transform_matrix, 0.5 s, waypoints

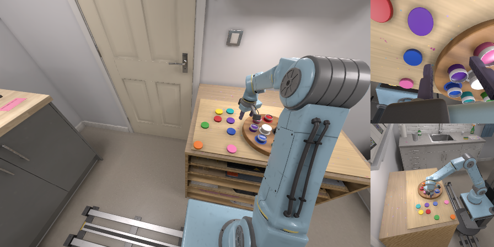R 572 -3 93, 0 0 -100, 51 -86 0, 57. Base. Camera 19 199 583, 67 12 -73, 18 -98 0
matrix: 0.857 0.515 -0.003 0.572 0.515 -0.857 0.000 -0.003 -0.003 -0.002 -1.000 0.093; gripper: 0.057
base: 0.000 0.000 0.000

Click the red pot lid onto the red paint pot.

matrix: 0.907 0.422 -0.001 0.604 0.422 -0.907 -0.005 0.127 -0.003 0.004 -1.000 0.051
